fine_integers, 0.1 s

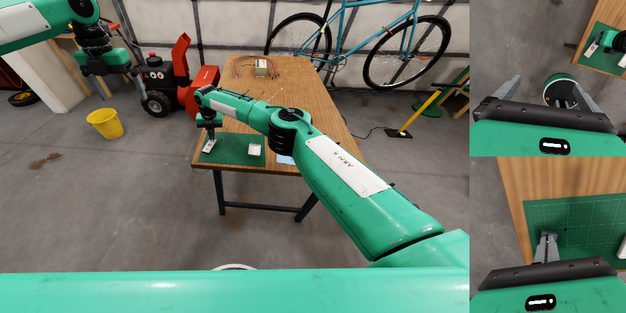R 731 102 34, -1 -1 -100, 0 -100 1, 4. L 609 333 314, 0 0 -100, 0 -100 0, 110. Camera 134 2 573, 66 -1 -75, -1 -100 0
73086,10217,3414,31363,-17,-103,359,60903,33273,31352,31399,-13,-29,11000

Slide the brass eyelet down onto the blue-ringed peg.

73070,10248,2978,31364,-13,-105,0,60899,33265,31352,31409,-12,-15,11000
